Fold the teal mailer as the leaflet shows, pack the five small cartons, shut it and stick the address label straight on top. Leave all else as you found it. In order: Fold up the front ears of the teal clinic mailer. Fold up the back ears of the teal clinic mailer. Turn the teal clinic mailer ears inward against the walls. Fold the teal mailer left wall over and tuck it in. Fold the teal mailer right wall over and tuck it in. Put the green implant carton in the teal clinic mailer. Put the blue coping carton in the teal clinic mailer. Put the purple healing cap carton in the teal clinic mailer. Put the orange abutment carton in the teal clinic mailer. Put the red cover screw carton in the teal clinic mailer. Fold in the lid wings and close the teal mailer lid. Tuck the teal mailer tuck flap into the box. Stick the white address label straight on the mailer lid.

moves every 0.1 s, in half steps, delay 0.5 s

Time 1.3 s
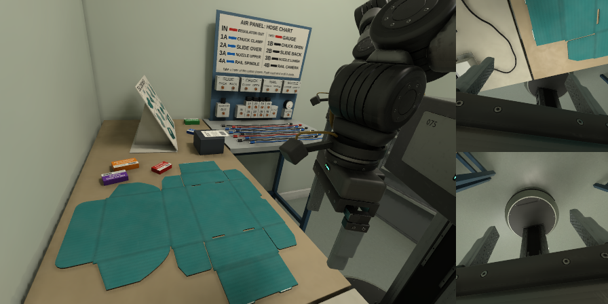C524 R590556409500600500511500599110e618452457 L544557313500600500510500599110e590477272

hold
R500498500 L500498500
R500492500e500492500 L500492500e500492500
R500482500e500482500 L500482500e500482500
R500474500e500472500 L501474502e500472500
R501466502e500466500 L501466502e500466500
R501458502e500458500 L500458500e500458500
R500450500e501454502 L500450500e500454500
R502444499e506450501 L502442499e503450501
R502446499e506452501 L500444500e503450501
R500452500e503454501 L500452500e501452502
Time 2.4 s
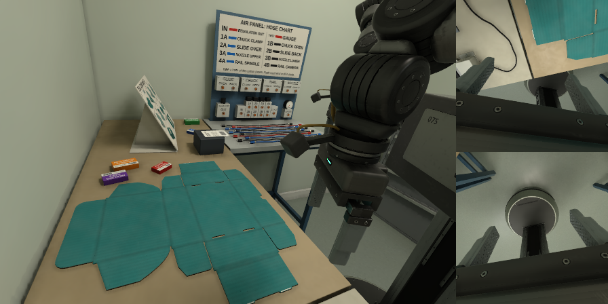C524 R590551409500600500510500599110e618447457 L544552313500600500510500599110e590472272

R500456500e500456500 L500456500e500456500
R498456501e500456500 L500456500e500456500
R500456500e498456501 L500456500e500456500
R500454500e500454500 L500456500e500454500
R502452499e500454500 L501452502e500454500
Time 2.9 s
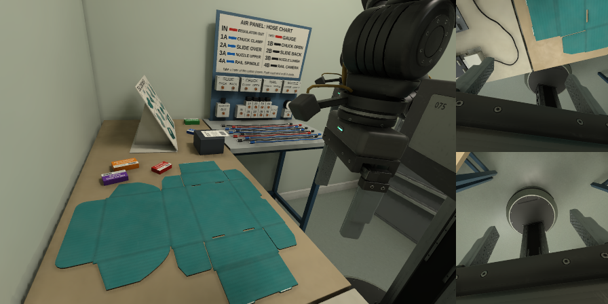C524 R590540409500600500510500599110e619436457 L544541312500600500510500599110e591460272

R500454500e500454500 L501454502e500454500
R500456500e498456501 L500456500e500456500
R501460502e497456499 L500458500e499458498
R500456500e500454500 L500454500e500456500
R500454500e500454500 L500454500e500454500
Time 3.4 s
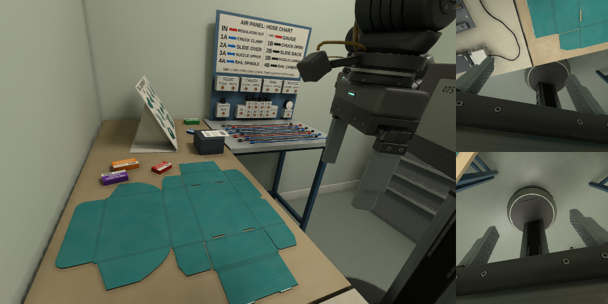C524 R590527409500600500510500599110e619425457 L544529312500600500510500599110e591449272

R500452500e503454501 L500452500e501452502
R501454502e500456500 L500454500e500456500
R500456500e500454500 L500456500e500456500
R500454500e500454500 L500456500e500456500
R500456500e500456500 L500456500e500456500
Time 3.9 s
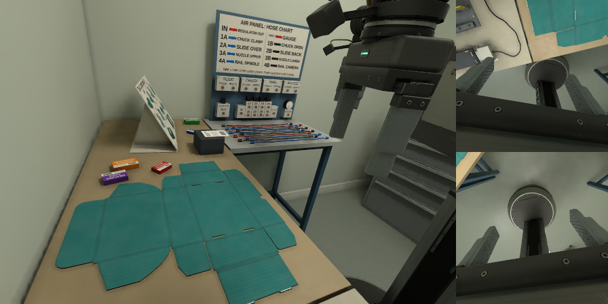C524 R590516409500600500510500599110e619414457 L544517312500600500510500599110e591438272

R500454500e500454500 L500454500e500454500
R502456499e500454500 L501454502e500454500
R501454502e500456500 L501454502e500454500
R501456502e500456500 L500456500e500456500
R500454500e500456500 L500456500e500456500
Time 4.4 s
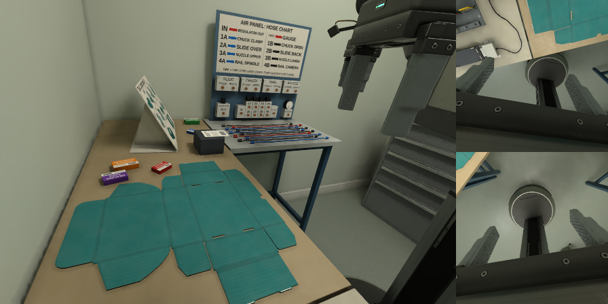C524 R590505409500600500510500599110e619403458 L544506312500600500510500599110e591427272

R500458500e499456498 L500458500e499456498
R500456500e497456499 L500456500e500456500
R500458500e497456499 L502456499e500456500
R500454500e500454500 L500454500e500454500
R500456500e499454498 L500456500e499456498
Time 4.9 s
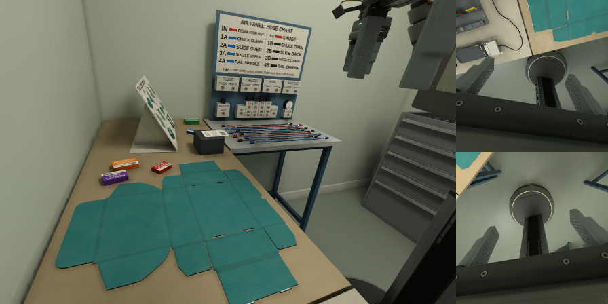C524 R590494409500600500510500599110e619391458 L544495313500600500510500599110e591416272

R500462500e494456499 L500462500e497458499
R502472499e493464497 L500472500e498466497
R500482500e496476498 L500482500e499476498
R500490500e500490500 L500490500
hold
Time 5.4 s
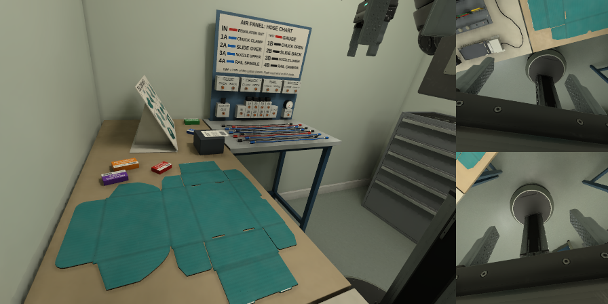C524 R590484409500600500510500599110e619380457 L544485312500600500510500599110e591405272

hold
hold
R477548501486532497500 L518546512486528490500
R452596504471562496500 L533596524477556480500
R433630509467584494500e393620582 L542628537487572470500
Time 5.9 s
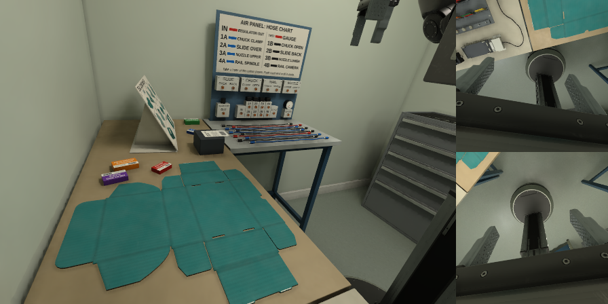C524 R590479409500600500510500599110e618375457 L544480312500600500510500599110e590400272

R426632516469590494500e402634580 L540626545509570467460
R430632518477594494500e412646574 L549624547530562470460
R439628513481598496500 L554622541543550478460e469606454
R445624515486600497500e444638542 L549622537541536489460
R444624521490604500500e454634529 L536626539533524499460
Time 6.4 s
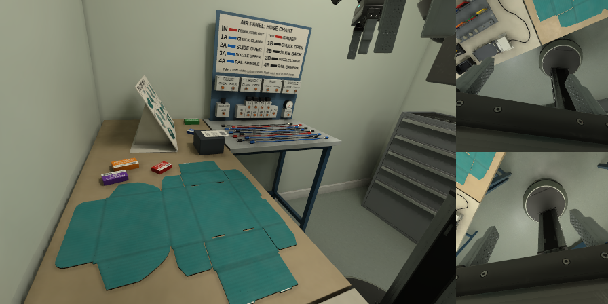C524 R583494408500599486542513590110e605389466 L550495316509599489539506592110e582405281

R444622531493602500500 L521626546517514508460
R445622540493604500500 L515628555505506514460
R449610539493604500500e477616501 L515624558493502519460
R456600535492606503460 L519622557487502523467
R464586529491606504460 L524614561486502529500e466596586
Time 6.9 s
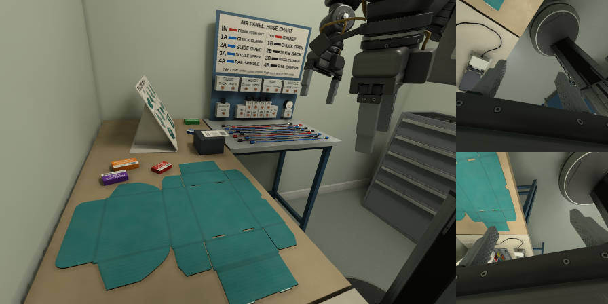C524 R567525413487596476594520527110e588422479 L560526326524597509571476566062e574428275

R471574525489602505460 L526600564487502531500
R477564520485602506460 L519564545493502522500
R482554517483602507460 L506526520
R489544512480600506460 L499502503
R496536508477600506460e498550479
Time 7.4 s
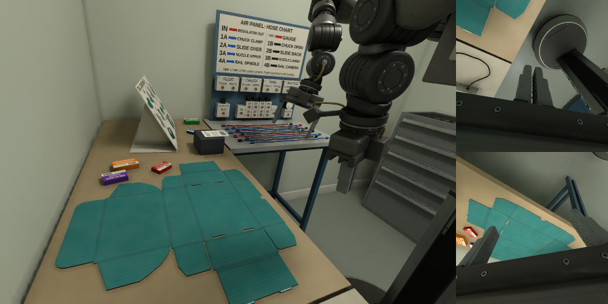C524 R555551422471595489580518443108e582449478 L565557340509600503577491563000e565451289

R502528506473600503460e503546486
R506524506472600502464e503542491
R513520505471598500500e505538497
R518516505471600500500e506536498
R522510504470600499500e509530506
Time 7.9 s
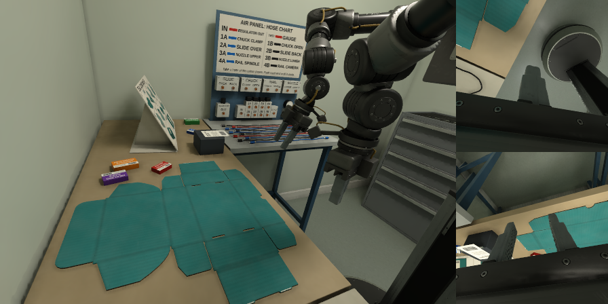C524 R551565426464593505499505400029e581464473 L567565346500600500578500563000e564458297

R527506504472598497500e509526510
R531502506471598496500e510520515
R535500505471598493500e505500514
R539496508473600492500e503490515
R542492508475600488500e501480512
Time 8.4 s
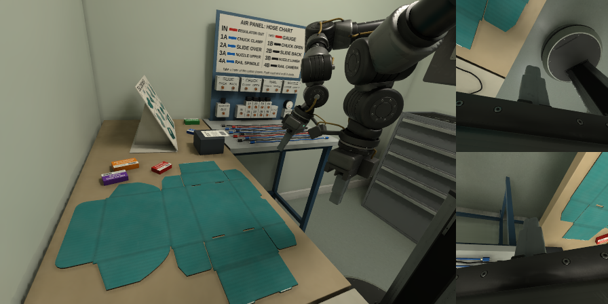C524 R555569427469595509431485429000e582474473 L567565346500600500578500563000e563458297

R547490509478600486500e506488523
R552486509480600485500e506482527
R556484511482600481500e510484532
R554482512485594481500e514488539
R539486508491562487500
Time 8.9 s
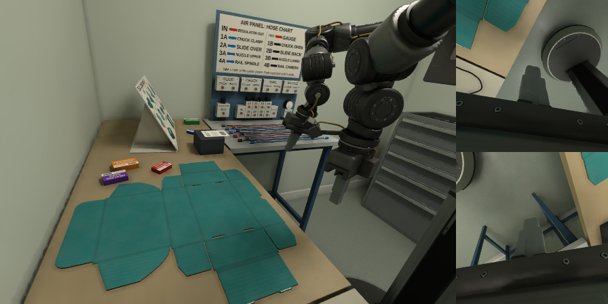C524 R563569428482598507402482509000e584474477 L567565346500600500578500563000e563458297

R517494503496526493500
hold
hold
hold
B500500497
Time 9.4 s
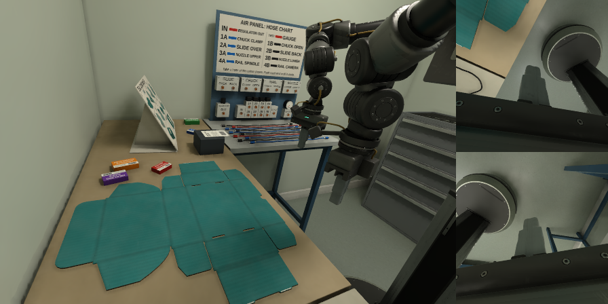C524 R575565430499600500435499576000e586471484 L567565346500600500578500563000e563458297

B500500488
B500500475
B500500462
R501500504 B500500450
R502500506 L501498504 B500500439
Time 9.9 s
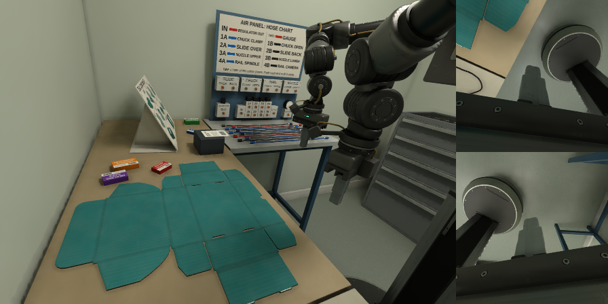C524 R576565430500600500437500578000e587471485 L567565346500600500578500563000e563458298

L501498504 B500500431
B500500427
B500500422
B500500421
B500500423
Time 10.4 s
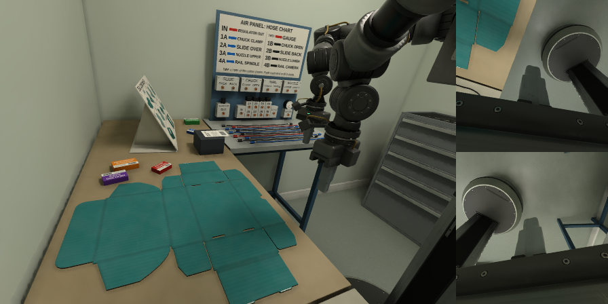C524 R585565446500600500449500586000e604471498 L564565363500600500586500551000e553458316

B500500426
B500500431
B500500441
B500500451
B500500463
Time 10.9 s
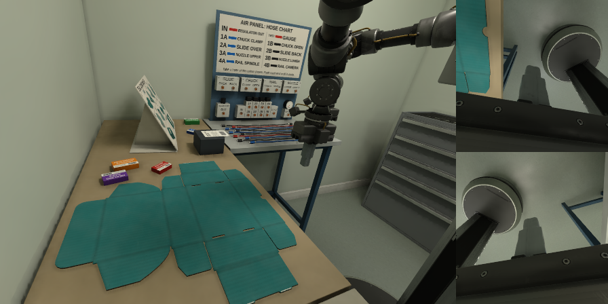C524 R611565472500600500478500597000e640471514 L565565400500600500598500522000e541458354

R498498497 L498500497 B500500475
B500500488
R496498498 L498500497 B504500497
R496500498 B513500501
L497502499 B524500501
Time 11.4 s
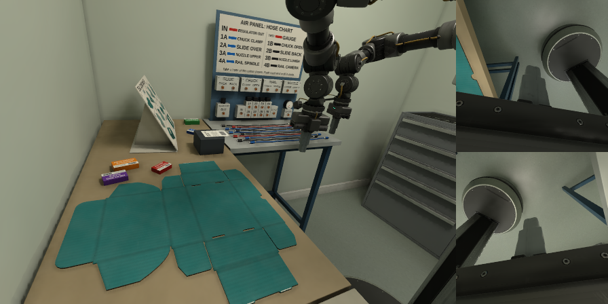C524 R629565483500600499495500600000e669471520 L571565420500600500600500505000e539458383

B535500500
B545500500
B553500500
B558500500
B563500500
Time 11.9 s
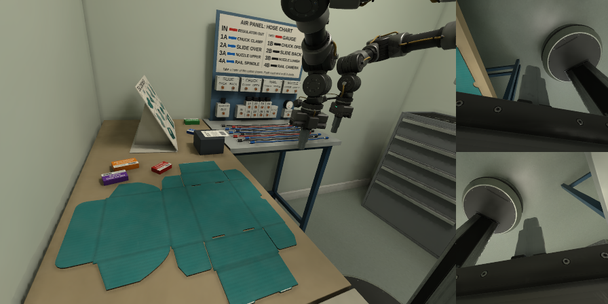C524 R627564486499600500497500600000e668471523 L569564425500600501600500502000e536458389

B565500500
R500500500 B566500500
B563500500
B559500500
B554500500
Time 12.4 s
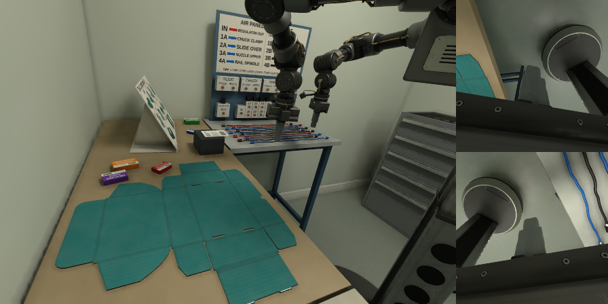C524 R604565509500600500497500600000e648471542 L546565447500600500600500502000e515458408

B547500500
B537500500
B527500499
B516500499
B506500501
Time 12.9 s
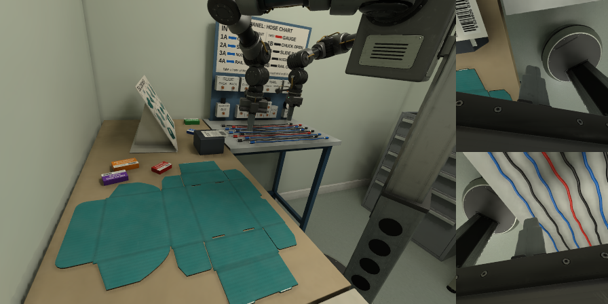C524 R583565529500600499497501600000e625471565 L524565467500600500600500502000e492458431

B500500506
B499500514
B499500522
B500500530
L494502499 B500500537
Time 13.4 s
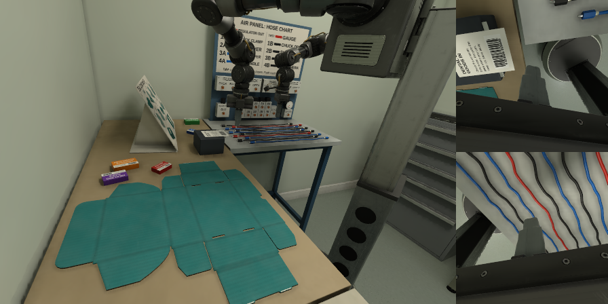C524 R574565538500600499498501600000e616471573 L515565476500600500600500502000e483458439

R497500499 B500500544
B500500552
B500500559
B500500564
R499500498 L499500498 B500500569
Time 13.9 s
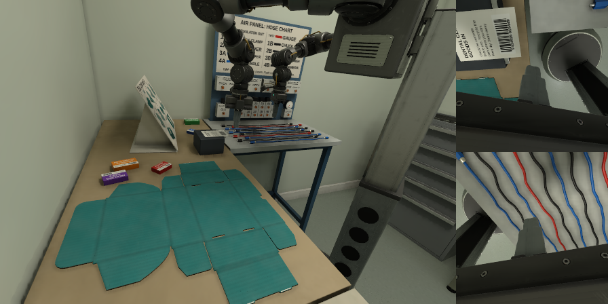C524 R565565533500600500489500599000e604471572 L512565466500600500599500511000e483458427

B500500573
R499500498 B500500578
B500500580
B500500584
B500500585
